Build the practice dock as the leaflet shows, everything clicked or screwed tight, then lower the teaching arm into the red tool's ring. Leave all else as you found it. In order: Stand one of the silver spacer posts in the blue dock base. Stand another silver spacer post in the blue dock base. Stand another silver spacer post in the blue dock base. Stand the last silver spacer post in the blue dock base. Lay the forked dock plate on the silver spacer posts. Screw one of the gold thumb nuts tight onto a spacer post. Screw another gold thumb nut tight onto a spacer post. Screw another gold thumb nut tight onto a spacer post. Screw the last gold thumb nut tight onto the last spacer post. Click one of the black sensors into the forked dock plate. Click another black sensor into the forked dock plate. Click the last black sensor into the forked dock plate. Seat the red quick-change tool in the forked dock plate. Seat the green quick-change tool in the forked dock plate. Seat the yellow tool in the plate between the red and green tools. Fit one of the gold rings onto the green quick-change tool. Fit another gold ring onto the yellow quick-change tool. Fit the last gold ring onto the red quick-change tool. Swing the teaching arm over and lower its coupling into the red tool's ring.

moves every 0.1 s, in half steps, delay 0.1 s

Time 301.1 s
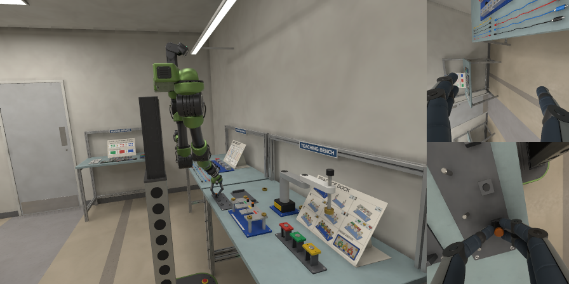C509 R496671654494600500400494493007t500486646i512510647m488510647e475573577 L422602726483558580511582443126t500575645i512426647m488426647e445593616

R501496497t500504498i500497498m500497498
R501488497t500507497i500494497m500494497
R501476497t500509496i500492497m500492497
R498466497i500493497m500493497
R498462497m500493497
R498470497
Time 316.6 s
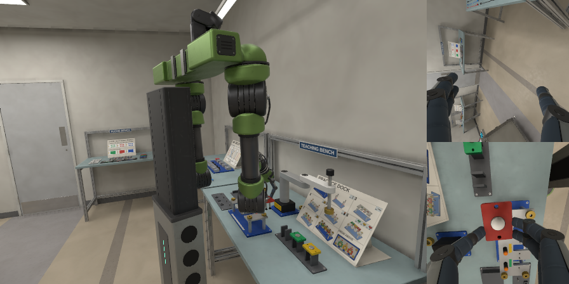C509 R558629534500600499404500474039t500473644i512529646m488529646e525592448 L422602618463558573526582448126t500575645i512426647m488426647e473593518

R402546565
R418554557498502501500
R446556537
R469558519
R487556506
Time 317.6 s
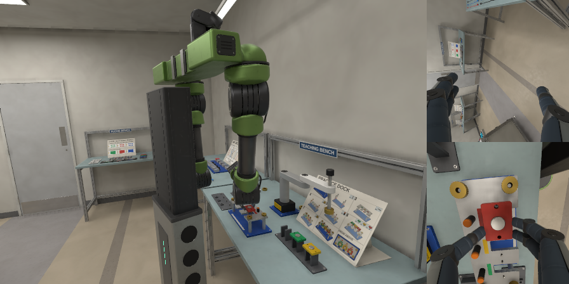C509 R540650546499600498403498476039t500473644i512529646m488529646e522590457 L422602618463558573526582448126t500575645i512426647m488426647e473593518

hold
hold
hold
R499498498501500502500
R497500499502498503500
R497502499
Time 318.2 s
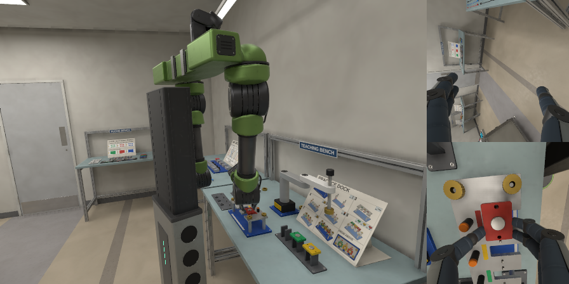C509 R540652546499600498403498476039t500473644i512529646m488529646e523590457 L422602618463558573526582448126t500575645i512426647m488426647e473593518

hold
R499504498
R501508497
R501510497
R499510496
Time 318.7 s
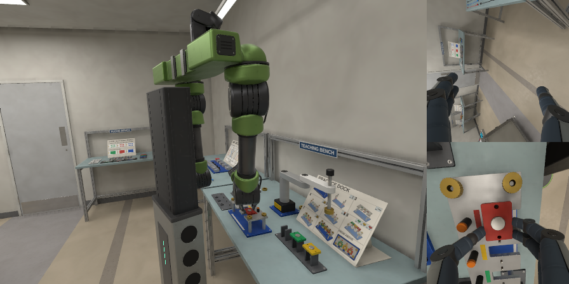C509 R540653547497600499403497475039t500473644i512529646m488529646e523590457 L422602618463558573526582448126t500575645i512426647m488426647e473593518

R498506497
Rt500524492m500476492
R498504497498500501500
hold
hold
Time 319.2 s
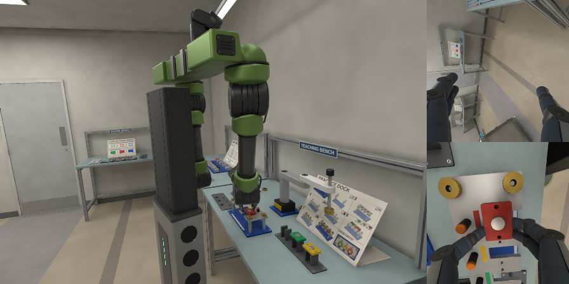C509 R540654547498600499403498475039t500473644i512529646m488529646e523590457 L422602618463558573526582448126t500575645i512426647m488426647e473593518

hold
R499502498t500513497i500488497m500488497
R499500498t500501500i500499500m500499500
R499498498t500498500i500501500m500501500
R499494496t500497500i500502500m500502500
R500472493500502500500t500497500i500503500m500503500
R499448481500508500500t500494500i500506500m500505500
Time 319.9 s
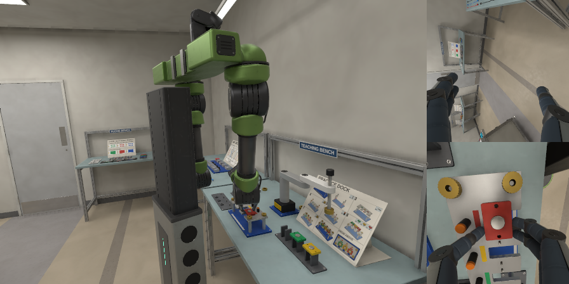C509 R540653547497600498403497476046t500469644i512532647m488532646e523590457 L422602618463558573526582448126t500575645i512426647m488426647e473593518

R507440449500520500500t500494501i500504500
R519446412500534500500t500495501
R544462387502536499500
R566476377501532497500
R586490381501522497500t500499500
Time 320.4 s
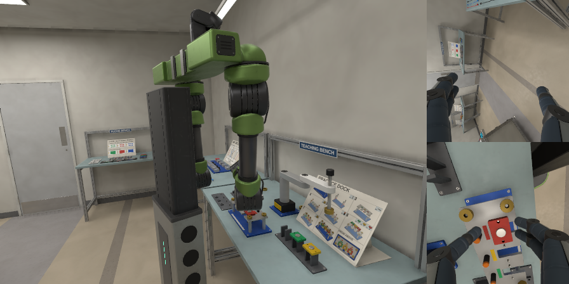C509 R545643531498600500400498494055t500463645i512536647m488536646e523592444 L422602618463558573526582448126t500575645i512426647m488426647e473593518

R599500386
R606508393499504498500
R610514398499496498500
R610520398499488498500
R609524401501480497500
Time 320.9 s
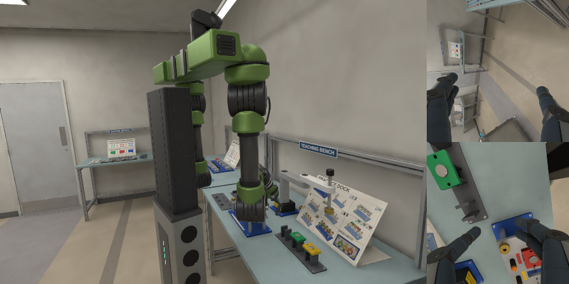C509 R566645510498600500400498497056t500463645i512536647m488536646e521593428 L422602618463558573526582448126t500575645i512426647m488426647e473593518

R606530400499474496500
R599536403501472494500
R582540417501472494500
R558544436501476497500
R533550460501484497500
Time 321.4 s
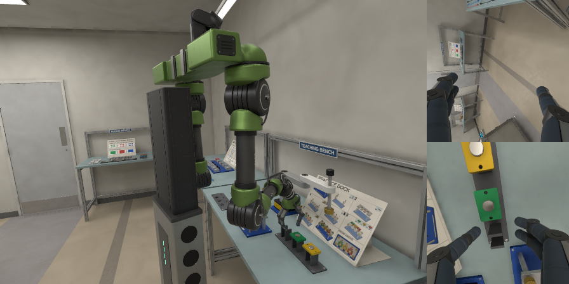C509 R584652492499600500402499479056t500463645i512536647m488536646e515593420 L422602618463558573526582448126t500575645i512426647m488426647e473593518

R515554480
R506540491
hold
hold
R499502498
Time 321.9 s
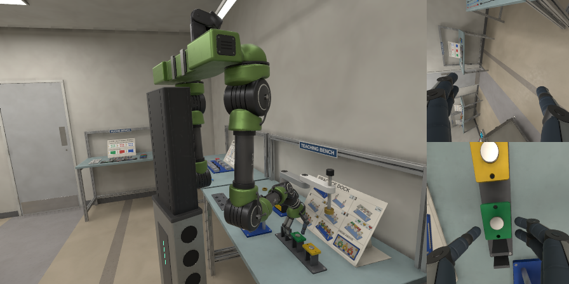C509 R586659490500600500403500476056t500463645i512536647m488536646e514593420 L422602618463558573526582448126t500575645i512426647m488426647e473593518

hold
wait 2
R500500500t500504500i500496500m500496500
Rt500512500i500488500m500488500
Rt500512500i500488500m500488500
Rt500503500i500498500m500498500
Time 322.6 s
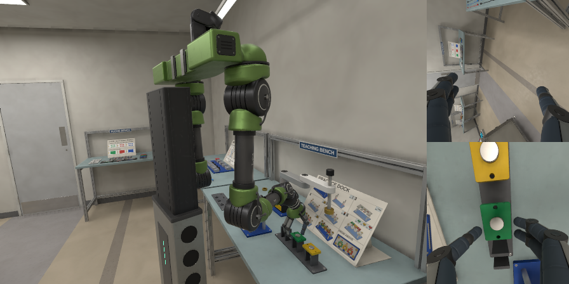C509 R586659490500600500403500476044t500469645i512530647m488530647e514593420 L422602618463558573526582448126t500575645i512426647m488426647e473593518

Rt500510497i500493498m500493498
Rt500521492i500484495m500485495
Rt500527489i500479493m500479493
R500496500
R497484499t500526491i500477493m500477493
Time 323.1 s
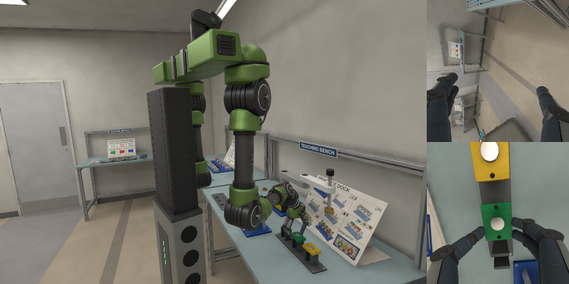C509 R586660490500600500403500476040t500472644i512529646m488529646e514593420 L422602618463558573526582448126t500575645i512426647m488426647e473593518

R497470499t500525491i500476493
R499458498
R499456498
R499466498
hold
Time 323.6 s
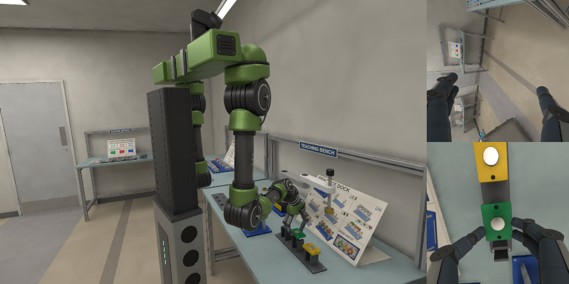C509 R586653490500600500403500476039t500472644i512529647m488529646e514593420 L422602618463558573526582448126t500575645i512426647m488426647e473593518

R499492498
hold
hold
R499470498
R496444501
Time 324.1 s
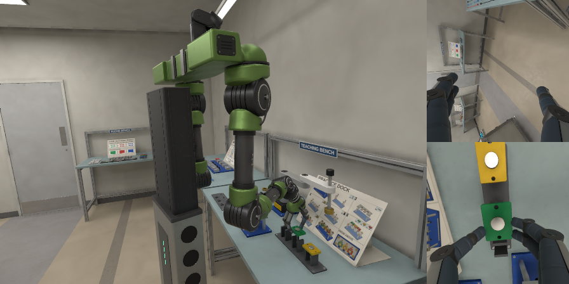C509 R586651490500600500403500476039t500472644i512529647m488529646e514593420 L422602618463558573526582448126t500575645i512426647m488426647e473593518

R477426513
R454426529500498500500
R429430551
R412434570499498503500
R405438587
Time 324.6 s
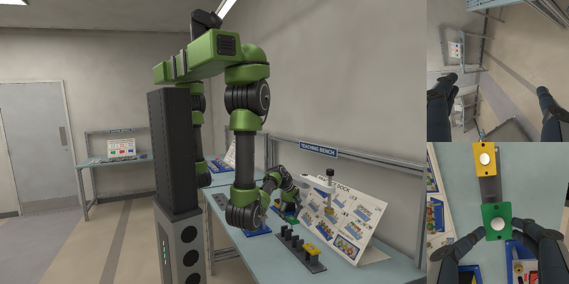C509 R577637497500600500403500475039t500472644i512529647m488529646e516593419 L422602618463558573526582448126t500575645i512426647m488426647e473593518

R405444599
R408452607498502501500
R413460613498504501500
R416468618499506503500
R419474623499506503500
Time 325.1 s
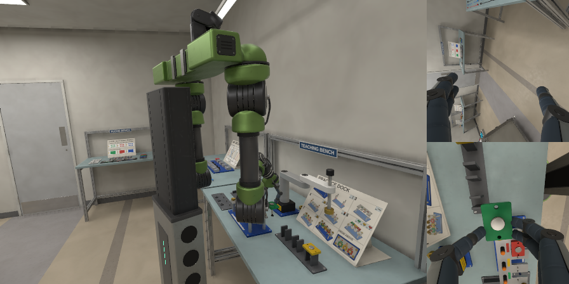C509 R559628518500600499403500477039t500472644i512529647m488529646e523593433 L422602618463558573526582448126t500575645i512426647m488426647e473593518

R425482627499506503500
R428488629
R432498631499504503500
R435504632499504503500
R439514634
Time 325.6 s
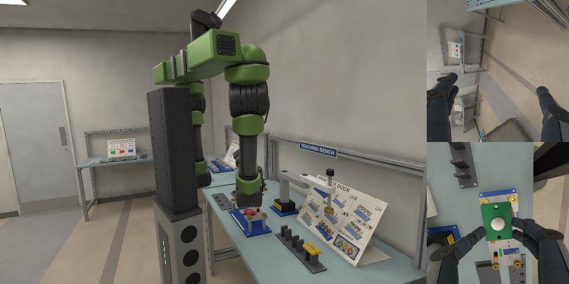C509 R545627544498600498402498480039t500472644i512529647m488529646e524589458 L422602618463558573526582448126t500575645i512426647m488426647e473593518

R442520632
R446530629
R451536626501498502500
R455544615501496502500
R461548602501494502500
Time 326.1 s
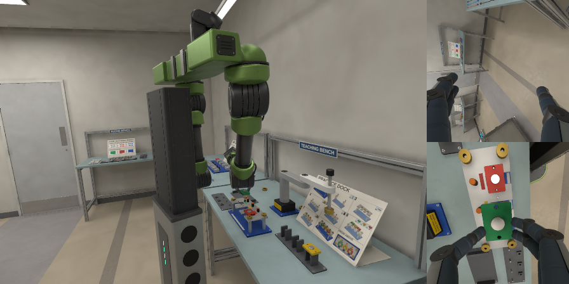C509 R535633571498600497402497480039t500472644i512529647m488529646e521578483 L422602618463558573526582448126t500575645i512426647m488426647e473593518

R470552574503494501500
R480554545503494501500
R491556518
R496558505
R500558500
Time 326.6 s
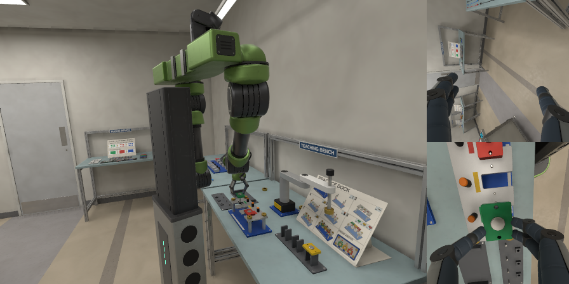C509 R531644581497600497403497477039t500472644i512529647m488529646e519568494 L422602618463558573526582448126t500575645i512426647m488426647e473593518

R501556497
R501540497
hold
hold
hold
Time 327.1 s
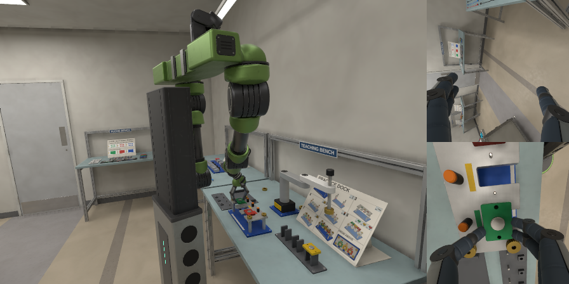C509 R531652582497600498403497477039t500472644i512529647m488529646e519565498 L422602618463558573526582448126t500575645i512426647m488426647e473593518

Rt500524492i500476492m500476493
hold
hold
R501500497
R498502497
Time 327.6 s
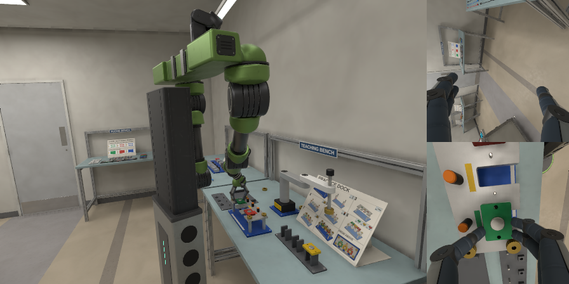C509 R531652581497600498403497477040t500472644i512529646m488529646e519565498 L422602618463558573526582448126t500575645i512426647m488426647e473593518

R499504496
R498506497
R501508497
R501510497
hold
